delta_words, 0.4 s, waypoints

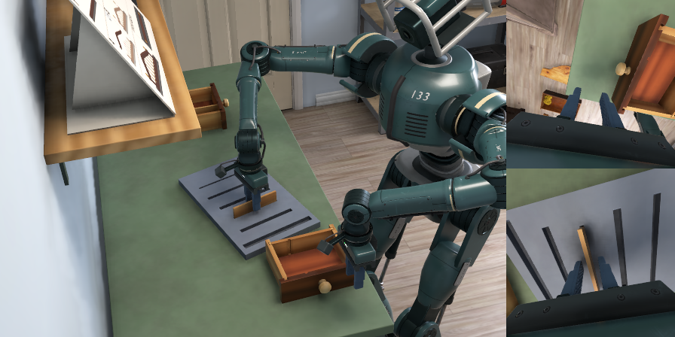R -75 1236 1555, 0 100 1, -51 0 86, 28. L 164 1162 1171, -1 100 0, -28 0 96, 36. Base. Camera 1281, -4 58 81, 100 6 0

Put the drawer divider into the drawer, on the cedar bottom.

R down 5 tipaway 0 L right 0 B500500500
